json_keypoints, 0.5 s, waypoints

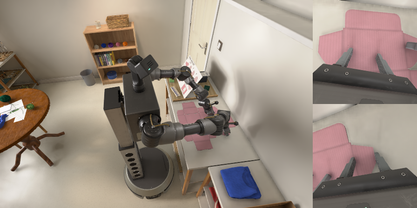R 702 -78 18, 39 5 -92, -9 -99 -9, 57. L 687 101 18, 55 -16 -82, -29 -96 0, 69. Base. Camera 42 -677 1127, 10 69 -72, 98 -20 -5
{"right": {"points": [655.6, -84.4, 128.8, 705.4, -39.9, 21.8, 698.7, -116.6, 14.7]}, "left": {"points": [620.8, 121.0, 116.5, 674.3, 58.4, 18.4, 700.0, 144.1, 18.5]}, "base": [0.0, 0.0, 0.000]}

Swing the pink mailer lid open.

{"right": {"points": [655.2, -93.0, 147.3, 705.2, -35.1, 47.5, 698.8, -108.6, 30.3]}, "left": {"points": [620.7, 120.2, 112.6, 673.3, 57.1, 14.3, 699.5, 143.3, 14.2]}}
